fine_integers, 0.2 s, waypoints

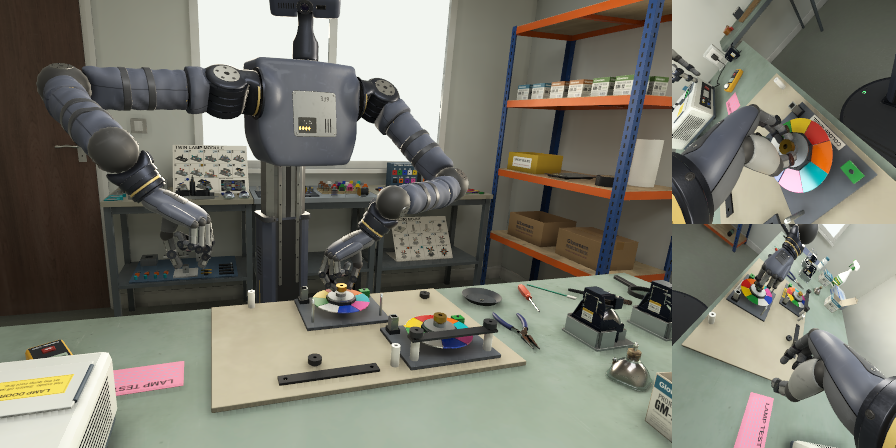R 400 -376 188, 0 0 -100, 34 94 0, 14, tips 15 27 124, 15 68 125, 6 44 74, -10 40 66, -21 39 60. L 369 -43 77, 0 1 -100, 39 92 1, 18, tips 17 -30 124, 24 -61 125, 6 -65 124, -10 -40 64, -21 -39 58. Base. Camera 1148 -489 444, -85 47 -24, 47 88 3
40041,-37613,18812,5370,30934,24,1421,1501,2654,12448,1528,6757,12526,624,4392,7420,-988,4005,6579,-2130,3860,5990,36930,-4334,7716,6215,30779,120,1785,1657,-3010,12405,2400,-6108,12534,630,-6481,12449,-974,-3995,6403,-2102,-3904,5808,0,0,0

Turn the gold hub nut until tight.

40190,-37656,18820,5367,30945,26,1380,1511,2723,12461,1490,6769,12536,604,4325,7366,-990,4008,6591,-2071,3865,5915,37106,-4428,7716,14156,28078,34,285,1641,-4617,11891,2244,-5279,12241,632,-5857,12205,-974,-3994,6112,-2005,-3903,5516,6,1,6
